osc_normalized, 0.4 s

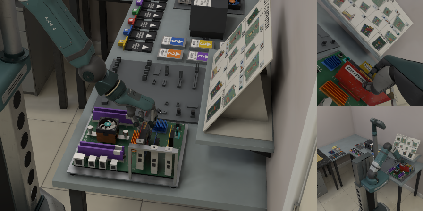R 61 602 116, 4 16 -99, -3 99 16, 6, tips 16 32 124, 16 60 125, 7 45 62. Base. Camera 1161 804 1040, -79 -12 -60, -17 99 2

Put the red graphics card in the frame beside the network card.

[0.005, -0.003, -0.013, 0.000, 0.000, 0.000, 1.00, 0.009, 0.010, -0.001, 0.001, -0.012, -0.005, 0.000, 0.000, 0.000, 0.000, 0.000, 0.000]
